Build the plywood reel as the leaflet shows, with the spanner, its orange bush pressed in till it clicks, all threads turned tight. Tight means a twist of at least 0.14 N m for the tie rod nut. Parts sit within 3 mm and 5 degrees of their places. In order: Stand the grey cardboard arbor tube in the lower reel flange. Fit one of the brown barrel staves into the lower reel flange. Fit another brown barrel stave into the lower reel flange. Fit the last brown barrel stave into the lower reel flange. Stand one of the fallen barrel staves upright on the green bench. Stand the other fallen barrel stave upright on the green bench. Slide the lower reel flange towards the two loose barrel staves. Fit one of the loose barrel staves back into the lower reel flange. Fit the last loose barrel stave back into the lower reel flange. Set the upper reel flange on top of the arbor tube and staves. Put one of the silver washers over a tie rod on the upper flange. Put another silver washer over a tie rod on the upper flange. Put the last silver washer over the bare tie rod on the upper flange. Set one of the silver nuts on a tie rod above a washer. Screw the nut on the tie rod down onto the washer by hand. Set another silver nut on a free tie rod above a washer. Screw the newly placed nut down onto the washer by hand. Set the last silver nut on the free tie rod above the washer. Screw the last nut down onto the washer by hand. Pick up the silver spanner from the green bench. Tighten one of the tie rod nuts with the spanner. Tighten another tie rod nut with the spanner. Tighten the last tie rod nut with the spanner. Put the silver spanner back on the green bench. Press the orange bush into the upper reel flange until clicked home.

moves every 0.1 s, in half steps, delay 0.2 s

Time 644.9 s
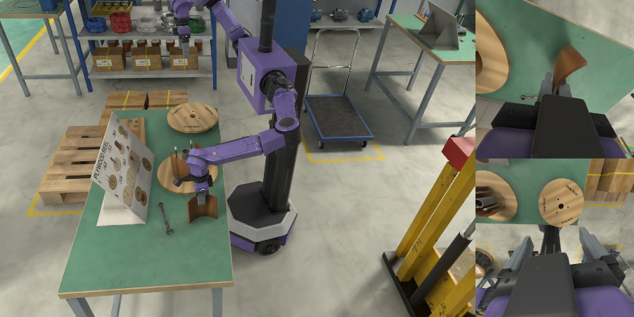C541 R444674636500600500470500596094e471632714 L472758479500600500524500403010e551683497

hold
L500500500500500500497
L500500500500500500497
hold
hold
L500500503500500500497
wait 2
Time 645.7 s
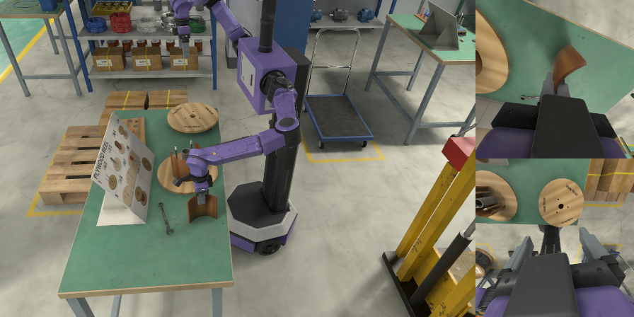C541 R444674636500600500470500596094e471632714 L472758479500600500524500403009e551683497

L500500500
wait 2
L500476500
L500450500
L500410500500498500500
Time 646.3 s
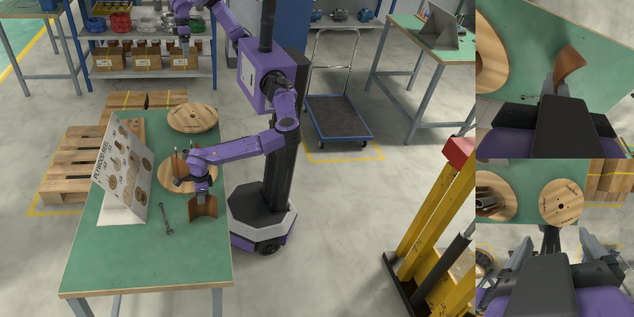C541 R444674636500600500470500596094e471632714 L472757479501600500524500403009e551683497

L501382502500496500500
L501362504500494500500
L500354510500492500500
L501356524500492500500e503484500
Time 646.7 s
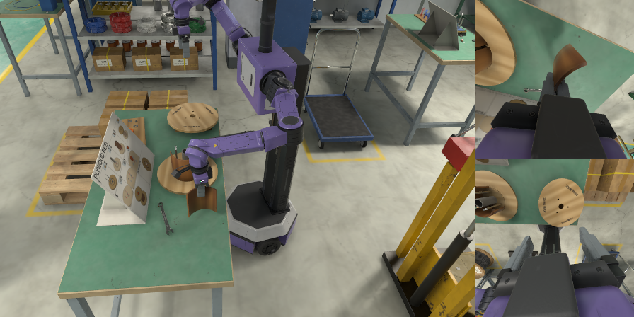C541 R444674636500600500470500596094e471632714 L472742479500600500526500403009e553681497

L502364544500490500500
L506390575499488498500
L508416603499488498500
L509450628500488497500
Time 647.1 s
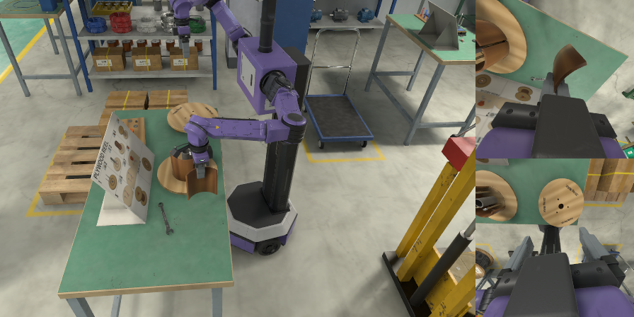C541 R443674636500600500470500596094e471632714 L472720485500600500531500405009e554678497

L508478642502488499500
L501500647502488499500
L493512649502488499500
L479518647502488499500
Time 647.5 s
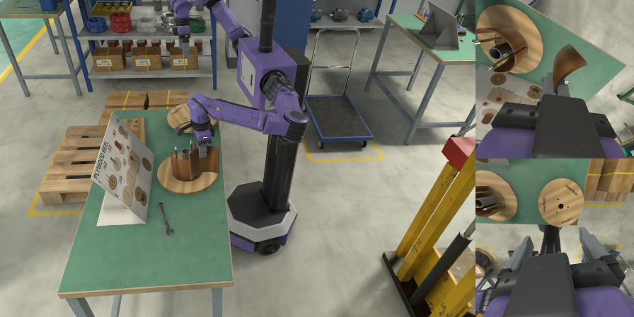C541 R444674636500600500470500596094e471632714 L473714505500600500537500407009e555676497

L465520645502488499500
L445520640502488499500
L430522634503488500500e394466520
L417524624503488500500e380466532
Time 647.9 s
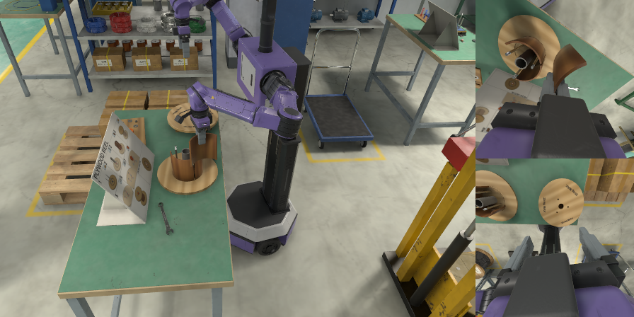C541 R444674636500600500470500596094e471632714 L468717527500600500543499410009e545672498

L408528616501488502500e376474540
L404540607501490502504e375484548
L403558603502490503500e382502550
L411584591505492503500
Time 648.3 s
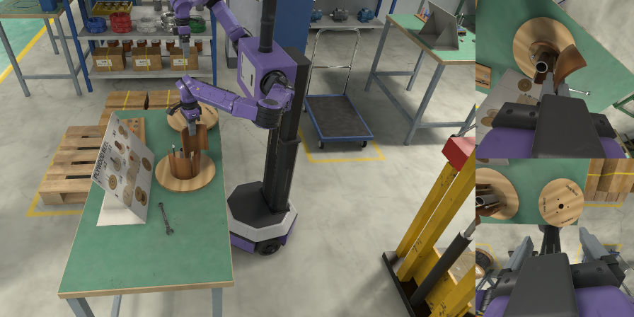C541 R444673635500600500470500595094e471632714 L453722546502600499549498413011e526666504

L427608578505492503504
L445638559509494505504
R489504499 L461648541514496504504
L476640519516498508504e494572489
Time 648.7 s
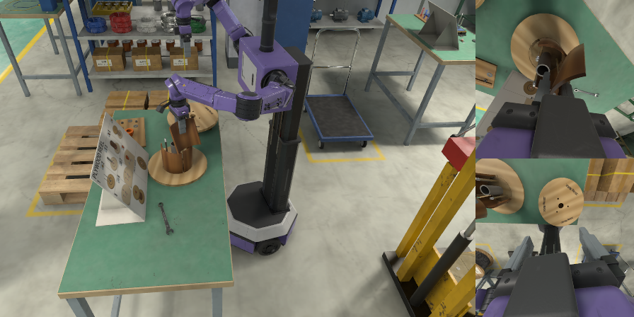C541 R445673637499600500470500595094e471632714 L444730556504600493553492416032e509666512

L483604498514500512504e509566480
R498498494 L500546490e507532489
L511530491500498500504e503516495
hold
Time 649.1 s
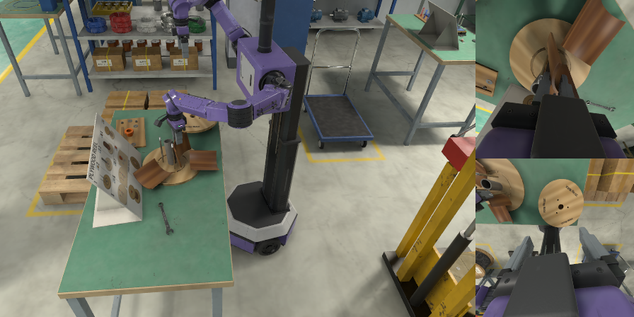C541 R443674636500600500471500596094e471632714 L440746558499600502554502416021e508675511

R496502495 L508530494498502497504
hold
L507528492495504497504
hold
